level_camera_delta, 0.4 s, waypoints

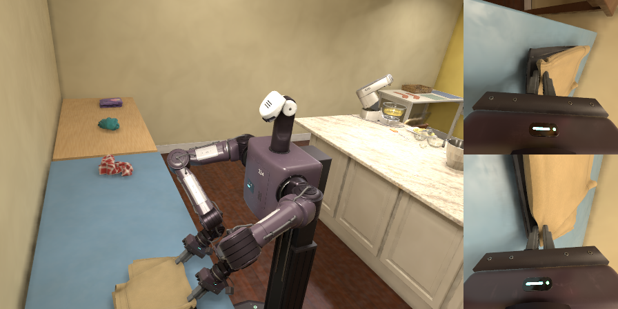R -138 996 1034, -66 70 -27, -65 -71 -26, 8. L -65 995 851, -66 70 -27, -65 -72 -26, 8. Base. Camera 1846, 3 42 91, 100 -8 0

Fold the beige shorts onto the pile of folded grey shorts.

R498497500500500499520 L500498499500500498520 B500500500
